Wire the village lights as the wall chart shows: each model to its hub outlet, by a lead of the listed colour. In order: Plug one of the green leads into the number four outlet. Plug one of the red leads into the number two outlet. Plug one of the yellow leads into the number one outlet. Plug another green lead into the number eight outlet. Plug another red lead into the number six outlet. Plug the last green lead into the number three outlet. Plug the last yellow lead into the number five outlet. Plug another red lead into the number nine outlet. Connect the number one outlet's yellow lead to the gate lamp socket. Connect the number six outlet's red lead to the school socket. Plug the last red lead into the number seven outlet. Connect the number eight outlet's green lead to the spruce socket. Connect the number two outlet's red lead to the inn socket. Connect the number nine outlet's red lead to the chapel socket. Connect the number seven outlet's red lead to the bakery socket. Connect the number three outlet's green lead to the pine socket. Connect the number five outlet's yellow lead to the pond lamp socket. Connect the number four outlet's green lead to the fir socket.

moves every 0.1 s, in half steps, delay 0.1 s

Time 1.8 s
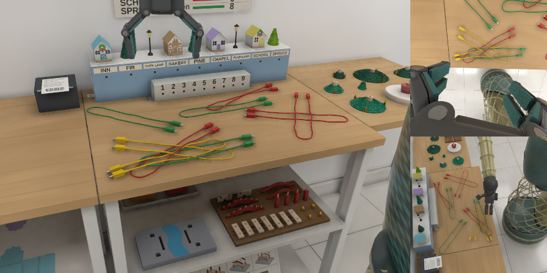C530 R482550427500600499599500511112e595460451

hold
B500500503
B500500510
B500500519
B500500529
R497500498 B500500539
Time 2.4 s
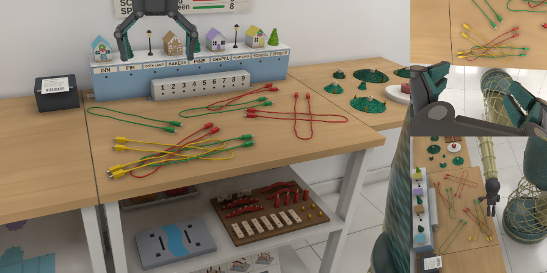C530 R478550422500600499599500514112e592460451

B500500547
R500500497 B500500555
B500500562
R500500497 B500500568
B500500573
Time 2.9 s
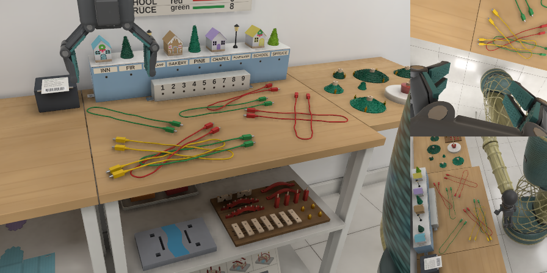C530 R462550394500600499594500534112e569460446

B500500577
B500500580
B500500581
B500500581
B500500580
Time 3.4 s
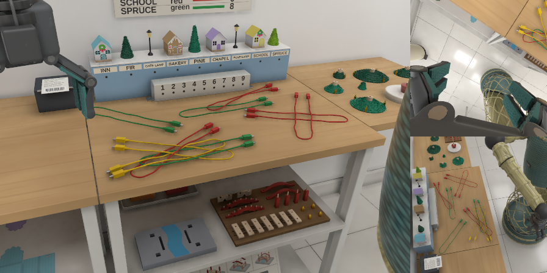C530 R449550348501600499580500560112e537460430

B500500578
B500500575
B500500570
B500500564
B500500558
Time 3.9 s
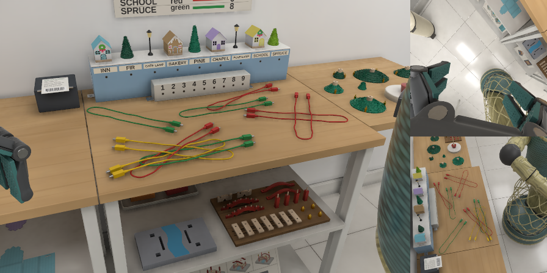C530 R449550304501600500560500580112e511460406

B500500550
B500500542
R500500503 B500500533
B500500523
B500500513
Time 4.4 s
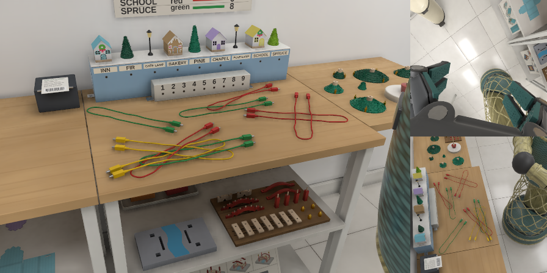C530 R455550279501600500547500588112e499460388

R499498504
hold
hold
hold
hold
hold
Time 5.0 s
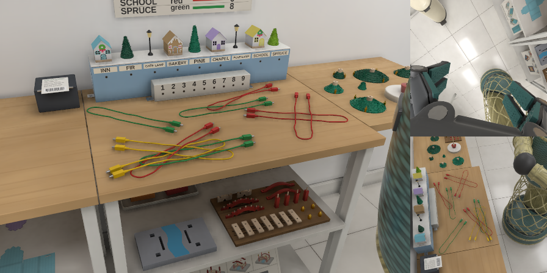C530 R456550277501600500545500589112e497460386

R499500502
R495502504500504503500
R490506507501506506500
R485508511500508507500
R480508515499512509500e501498513
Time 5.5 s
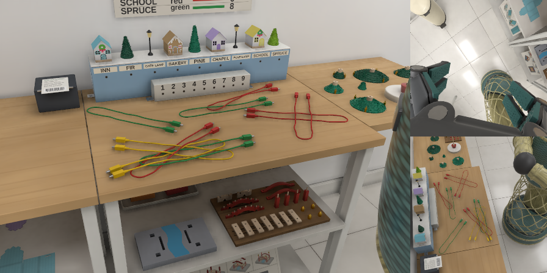C530 R454551278498600500548501588112e498459386

R477508518499514512500e502496514
R473512520500516514500e504494512
R471514521497518518500e505492513
R467514526494520518500e504490518
R464512531494522518500e506490519
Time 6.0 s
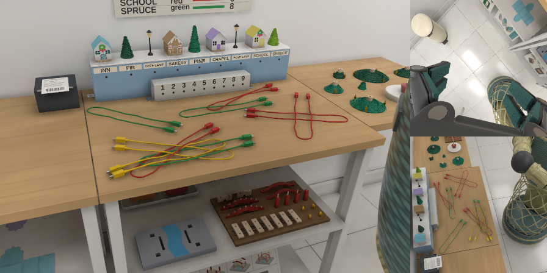C530 R447554283485599499560509579112e498458389

R461512534493522520500e506490519
R461514534492522521500e507490522
R460512535489524522500e508486523
R461512538487524522500e509486526
R462510539487524522500e509486526
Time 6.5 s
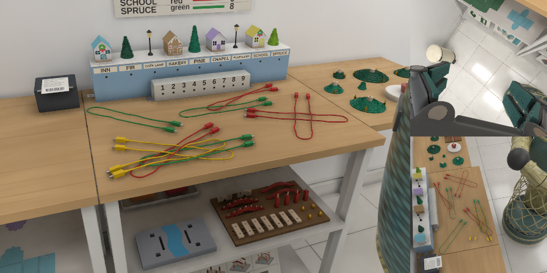C530 R436558293467594497573528563112e500455395

R465508542483522520500e510486527
R468508541481520520500e514482529
R473510542479520519500e514484529
R478510541477518515500e512486531
R481510540476516513500e512486531
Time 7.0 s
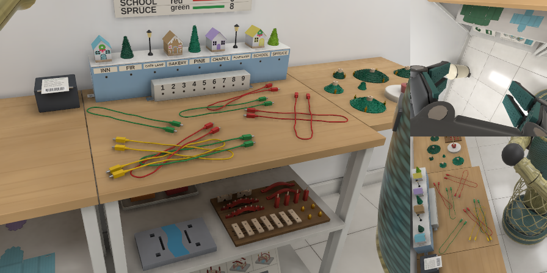C530 R427561304448585490576551540112e503452403

R487512542475516511500e515482530
R492516546474514509500e517480527
R496522554475514504500e518478520
R496526564477514501500e520472514
R495530575481512496500e523468506
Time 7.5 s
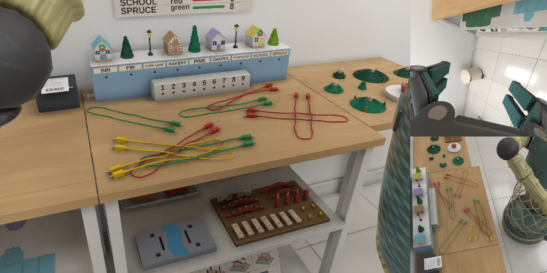C530 R424565317440577479576563516112e507447410

R502536587483512493500e523464499
R505534597485514490500e525460493
R513532603486516485500e526460491
R521530608488516482500e528460488
R528526616491518479500e529458486
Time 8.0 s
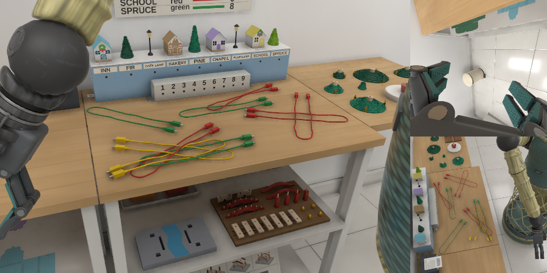C530 R425575342444579475582557496112e513438411

R534522618492520477500e527460483
R540516617493520475500
R547514620497522473500
R552508620498524472500e527462475
R555502615500526473500e525464476
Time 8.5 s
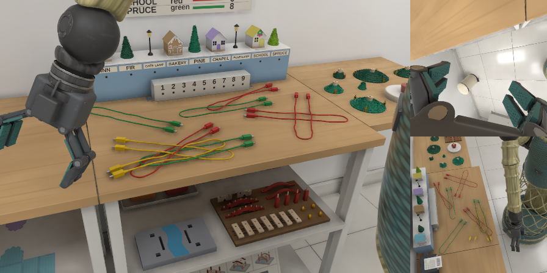C530 R436580374457588478590538476112e520429411

R559498613503526472500e523468477
R562494610503526472500e523470477
R564492607504528473500e522474479
R561486600506528475500e521476481
R562484593507526476500e519478480
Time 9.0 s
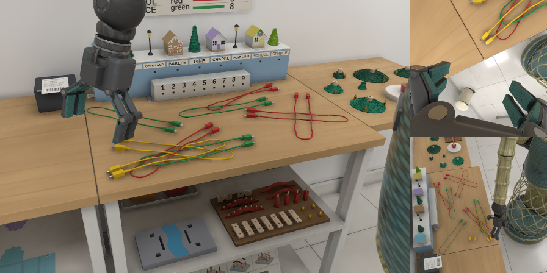C530 R452579405475596487587516454112e528420409

R560482585508526479500e518480481
R557482575507524480500e514482483
R553482567506522482500e513484485
R549482559506520485500e510488485
R543482550506518487500e510488485
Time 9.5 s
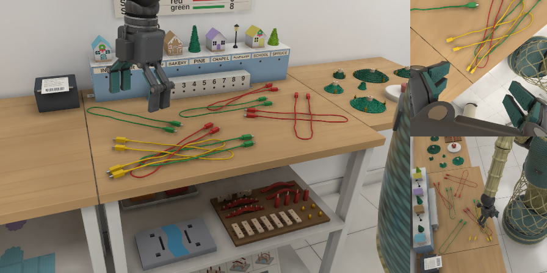C530 R468574426491599495576504436112e533415408

R535484540505516489500e506492487
R528488530505512489500e505494489
R520492524505508493500
R514494515503506495500
R507496507
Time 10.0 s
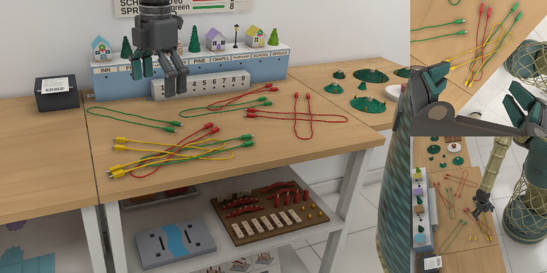C530 R476571436499600499568500427112e536412407

hold
hold
hold
hold
R506508516500514500460
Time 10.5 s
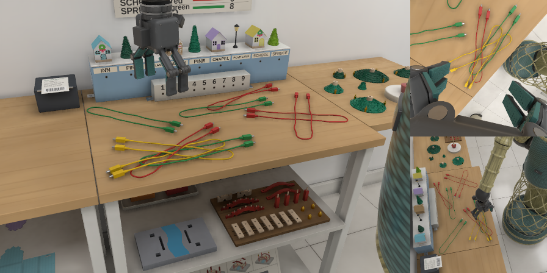C530 R477571437500600500568500426112e536412405

R512518538500528500460
R519528560500542500460
R522534572500552500460
R526538577500556500460e478530541
R526538580502558501460e477532543
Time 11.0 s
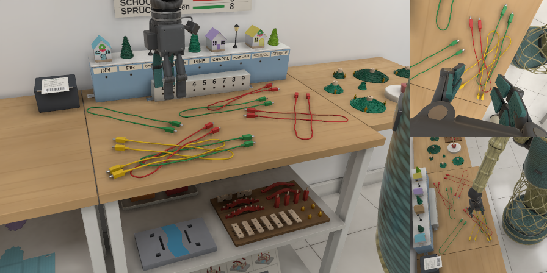C530 R481577451500600499538499408057e532416410

R527538583503560500500e477534540
R525538582501560498500e476538537
R524538576500556500500
R524534573502552501500
R522528562503544500500
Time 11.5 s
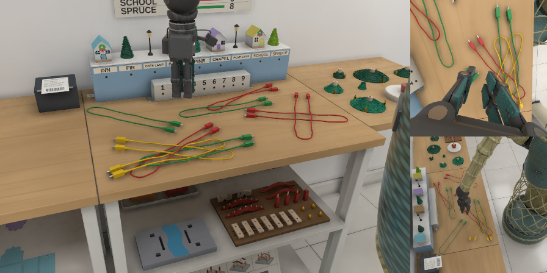C530 R488588472500600499485499401026e527426422

R516522546503534500500
R507510525502518501500
hold
R500498500
R500500497501500498500
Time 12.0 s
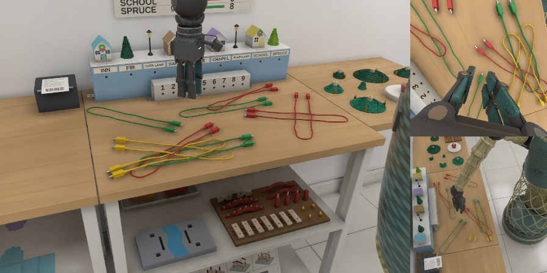C530 R490592481500600500465500406026e524431427

hold
hold
R484516501
R467536501
R450558501
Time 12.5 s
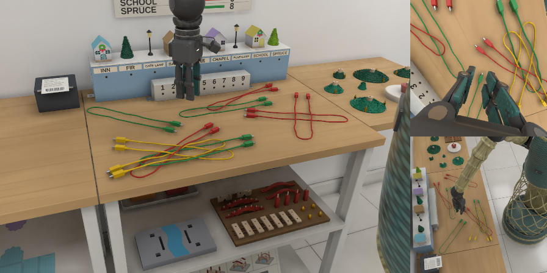C530 R488594481500600500464500407026e522433427

R444568502
R453570504502502501500
R466564503
R480552500
R490538500
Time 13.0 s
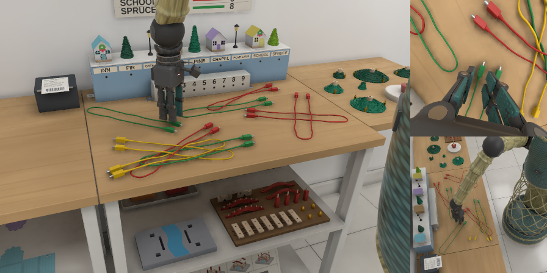C530 R476612482500600500464500407026e511449429

R497520500
hold
hold
hold
hold
R500500500500500500474
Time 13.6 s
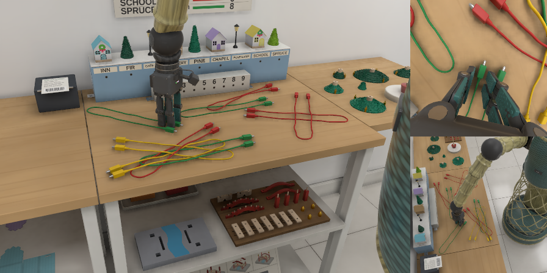C530 R476615482500600500464500407026e510453431

hold
hold
hold
R502490501500498500500
R502474501500494500500
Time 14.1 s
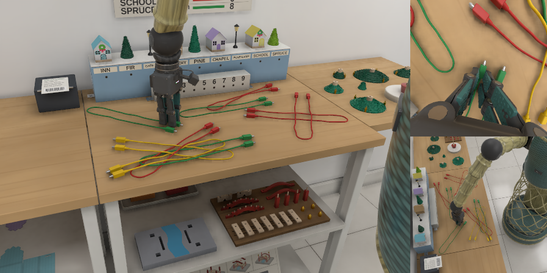C530 R476615482500600500464500407011e510454431

R503462502500482500500
R505460503500464500500e529464518
R510462507498444499500e540462533
R517460517497430500500e547460541
R526462526497424500500e553462550
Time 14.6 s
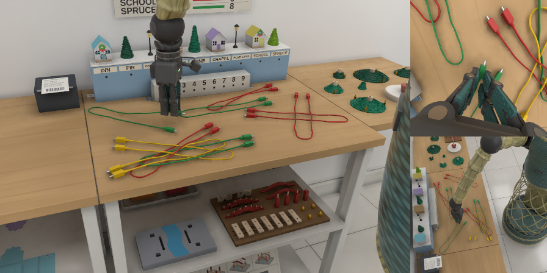C530 R477607483500600501490501401011e516445434

R531466529500422500500e559466559
R534476534500420500500e559476562
R537486538498420499500e558486566
R539492538498420499500
R539496538500420500500
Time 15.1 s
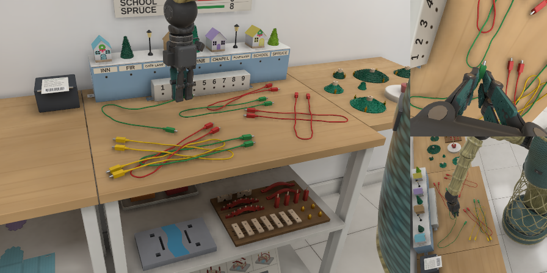C530 R485599492500600500560500420011e531438449

R540500541500422500500
R537502541500422500500
R533506543500422500500
R529514543500422500500e564522572
R521520539498426499500e556532569
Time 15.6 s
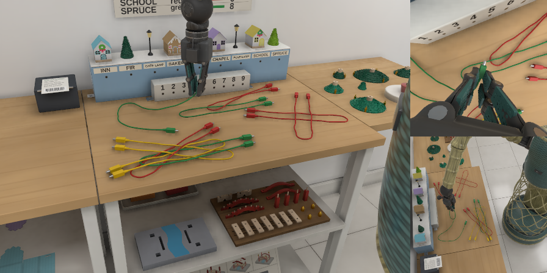C530 R495599503500600500598500482011e547438467

R514524535500436500500
R505526531500452500500
R501528526500470500500
R498530523500484500500
R497530522
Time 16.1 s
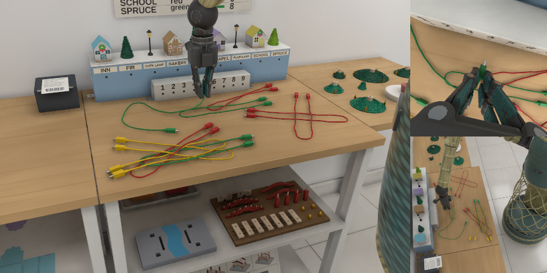C530 R499606513501600500594500533011e557447481

R496522517
R497510505
hold
hold
R498498499
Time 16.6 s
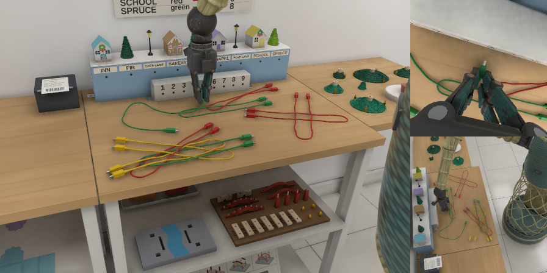C530 R498611516500600500593500536011e556452484

hold
R498500499500498500500
R500498497
hold
hold
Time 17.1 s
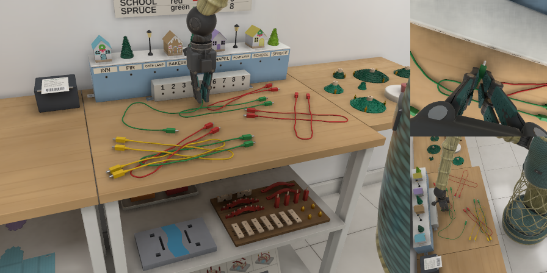C530 R498611516500600500593500536011e556452484

hold
R494496508500502500500
R488492516
R488494516
R491498516
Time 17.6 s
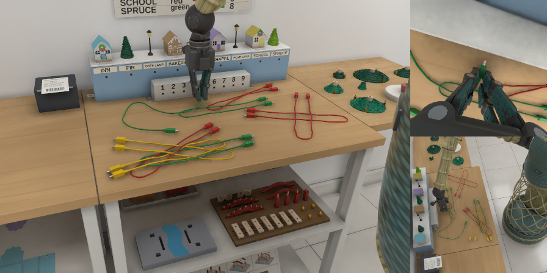C530 R496610518500600500593500536011e556453484

R494500515
R495500514
R495498511
R496498509
hold
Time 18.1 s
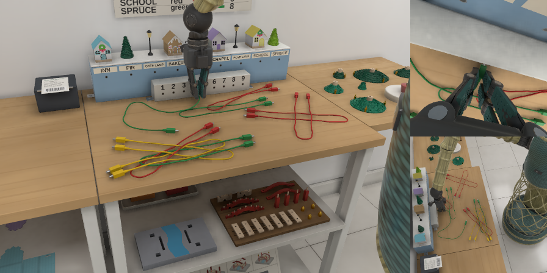C530 R495610522500600499593500535011e556455485

hold
hold
R495498511
R493498517
R493498517
R495500514
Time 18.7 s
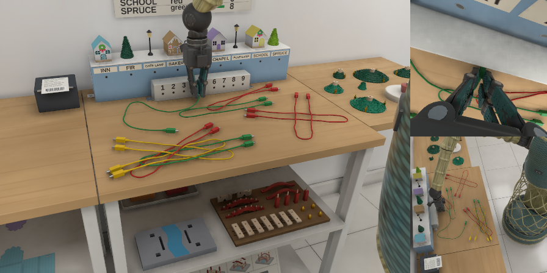C530 R494610523501600499593500536011e557456486

R499498502
R501498496
hold
hold
R499498494500500500515
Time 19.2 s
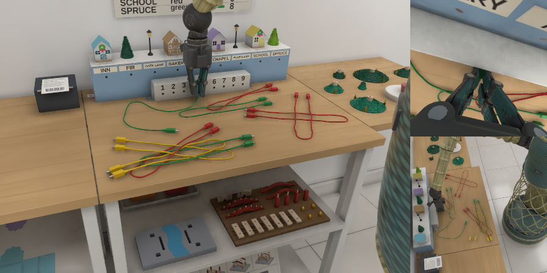C530 R494610523500600500593500536011e557455486

hold
hold
hold
R501496498
R505478489
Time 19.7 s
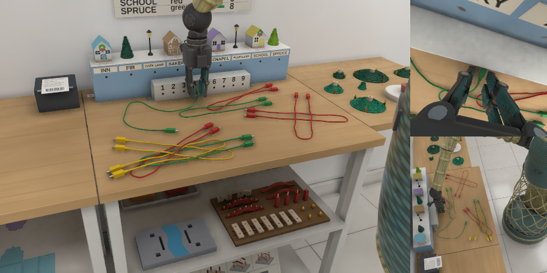C530 R494610523500600500593500536026e556455486

R509458477500502500500
R512448467500514500500e513450475
R515450459500528500500e504446466
R517456446500548500500e489440450
R522462432501564498500e476436434
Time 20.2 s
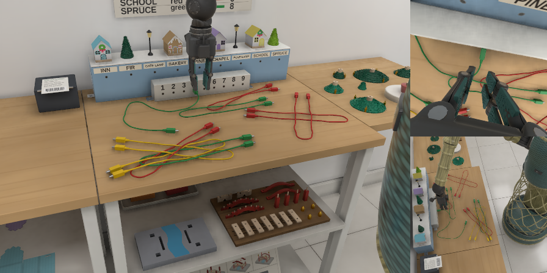C530 R497599515499600500598501521026e559445480

R526472415501576498500
R528482405500580500500
R528492405498580499500
R527498411498576499500
R522500427500562497500
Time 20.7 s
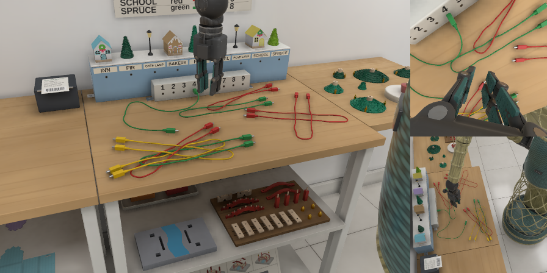C530 R504594492499600500588501452026e549430460

R517498446500546497500
R506498470500524500500
hold
R500502500498500499500
hold
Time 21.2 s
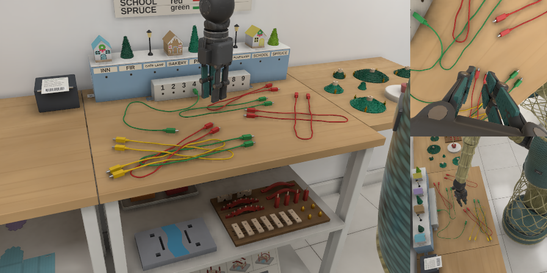C530 R507594482500600501571501429026e543426449

hold
R490514490500498500500
R482534484500496500500
R472552480500496500500
R470560476500496500500
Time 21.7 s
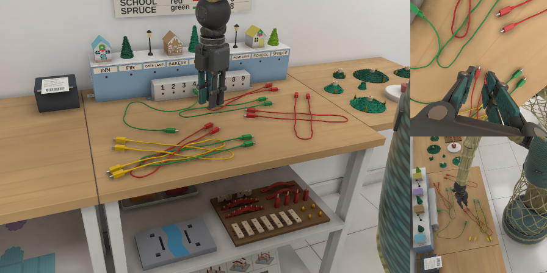C530 R505599480500600500572500430026e540429449

R478560479502494501500
R483554486
R490544493499498502500
R496534495
R498518496
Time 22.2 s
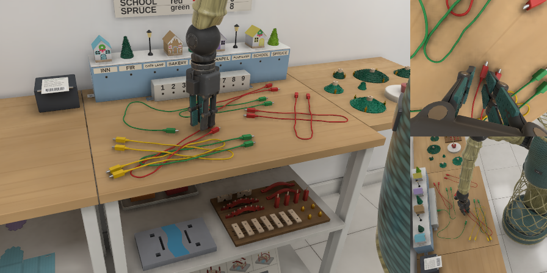C530 R500613476500600500574500433026e530441451

hold
R498498499
hold
hold
hold
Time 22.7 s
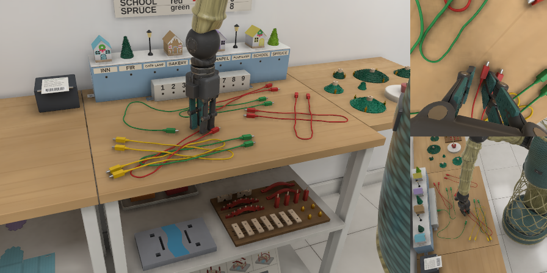C530 R499615476500600500574500433026e529443452

R500498500500500500474
hold
hold
hold
R503500500
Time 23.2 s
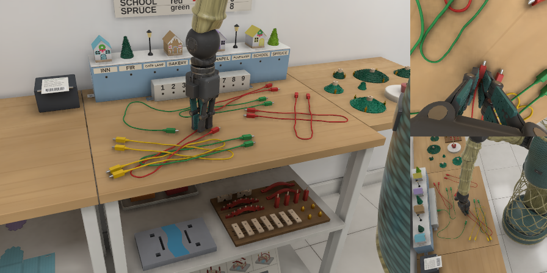C530 R499615476500600500574500433011e529443452

hold
R500490500500498500500
R498470503500494500500e515476496
R494452508500482500500e527464497
R490442517500464500500e538462502
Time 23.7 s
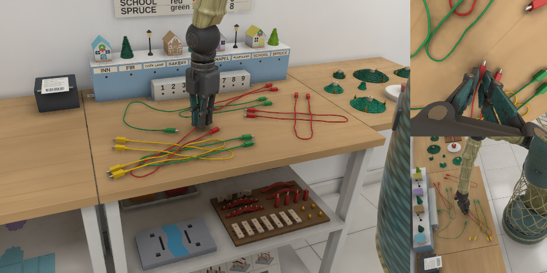C530 R499611477500600500576500435011e531440452

R479444537500444500500e543472519
R464454561500432500500e547490541
R454470578500426500500e545512561
R450490587500422500500e540536575
R454506585500426500500e532550576
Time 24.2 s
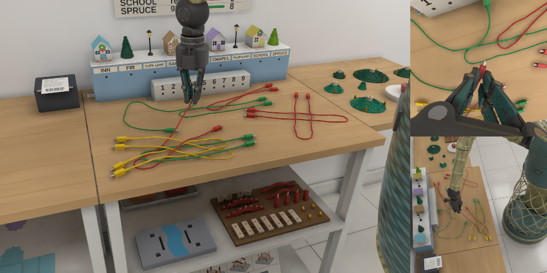C530 R491599491500600500599500488011e542436460

R464522575500436500500e525558569
R471530561502450501500e515556555
R478532545502468501500
R484532533502484501500
R488530524
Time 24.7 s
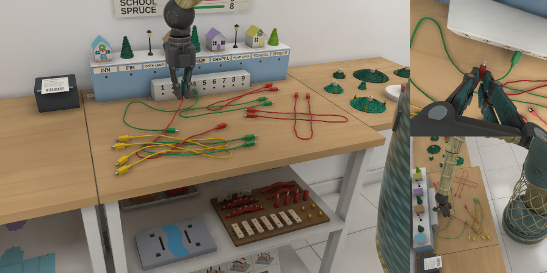C530 R482605508500600500594500535011e548450477

R493522517
hold
R498500499
R498498496
hold
